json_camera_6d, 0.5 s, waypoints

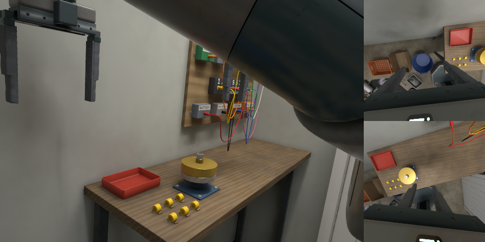R 167 -76 799, -9 98 18, 89 0 45, 52. L -233 -47 457, -9 98 18, 62 -8 78, 128. Base. Camera 349, 9 -98 -18
{"right": {"position": [0.167, -0.076, 0.799], "rotation": [-0.439, -0.198, 0.876, 0.894, 0.001, 0.448], "gripper": 0.052}, "left": {"position": [-0.233, -0.047, 0.457], "rotation": [-0.780, -0.181, 0.599, 0.619, -0.081, 0.781], "gripper": 0.128}, "base": [0.000, 0.000, 0.000]}

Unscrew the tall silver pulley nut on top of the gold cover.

{"right": {"position": [0.121, -0.034, 0.778], "rotation": [0.715, -0.053, 0.697, 0.692, 0.193, -0.696], "gripper": 0.031}, "left": {"position": [-0.233, -0.047, 0.456], "rotation": [-0.780, -0.182, 0.599, 0.619, -0.081, 0.781], "gripper": 0.128}, "base": [0.000, 0.000, 0.000]}
